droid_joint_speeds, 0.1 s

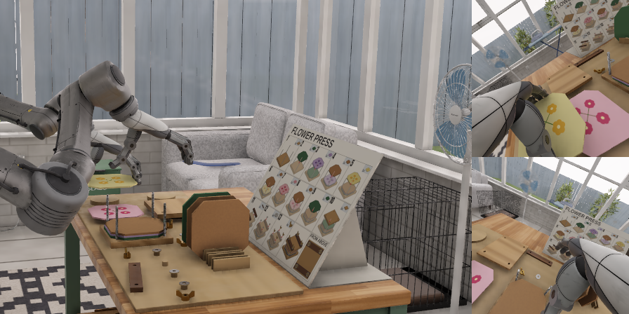R joints 54 22 -44 109 27 -97 72, 667 -13 186, 2 22 -98, 100 -1 2, 104, tips 6 -33 119, 25 136 118, 6 136 118, -11 137 114. L joints 38 66 -54 119 36 -61 69, 633 271 80, 2 -9 -100, -100 0 -2, 104, tips 7 23 127, 25 -122 129, 6 -121 129, -11 -121 127. Torso joints 739. Base. Camera 274 -1629 526, 34 92 -19, 94 -34 3

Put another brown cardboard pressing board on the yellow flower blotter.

[-0.38, 0.27, 0.58, 0.00, 0.35, 0.69, -0.24, 0.00, 0.000, 0.000, 0.000, 0.000, 0.000, 0.000, 0.000, 0.000, 0.000, 0.000, 0.000, 0.000, 0.34, -0.36, -0.02, 0.16, 0.02, -0.59, 0.21, 0.00, 0.000, 0.000, 0.000, 0.000, 0.000, 0.000, 0.000, 0.000, 0.000, 0.000, 0.000, 0.000, 0.001, 0.000, 0.000, 0.00]
